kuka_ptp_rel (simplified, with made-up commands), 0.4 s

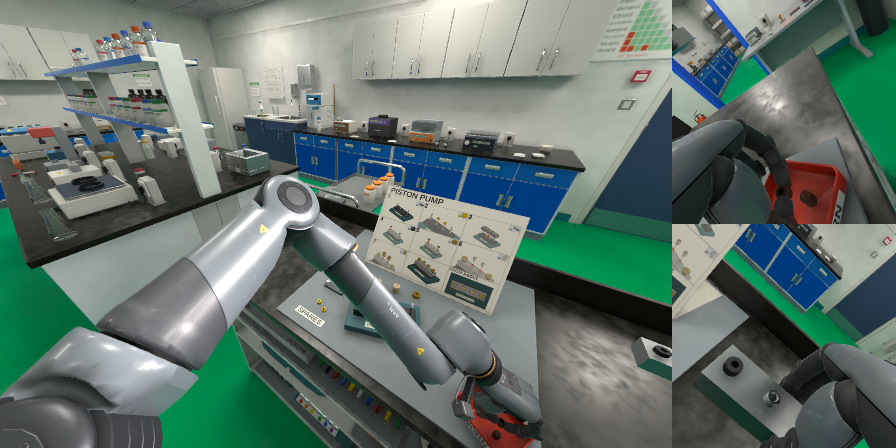R joints 44 122 -48 112 -84 48 -151, 491 -413 225, -2 -5 -100, 98 -20 -1, 35, tips 18 21 124, 26 72 125, 6 72 125, -15 71 121. L joints 101 28 -114 110 47 -11 52, 410 -182 45, 1 -8 -100, -8 99 -8, 1, tips 18 -33 107, 25 -56 109, 6 -45 64, -14 -43 57. Torso joints 606. Base. Camera 134 35 584, 78 34 -52, 40 -92 0

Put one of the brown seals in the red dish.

R: PTP_REL {A1 -0.02, A2 0.05, A3 -0.10, A4 -0.04, A5 0.09, A6 -0.12, A7 -0.11}
R: GRIP(20.2)
R: SET_thumb({thumb_x -1.7, thumb_y -0.2, thumb_z 0.1})
R: SET_ring({ring_x 0.0, ring_y 0.9, ring_z 0.9})
L: PTP_REL {A1 4.53, A2 -2.14, A3 -4.21, A4 -1.60, A5 3.53, A6 7.00, A7 -3.11}
L: GRIP(0.0)
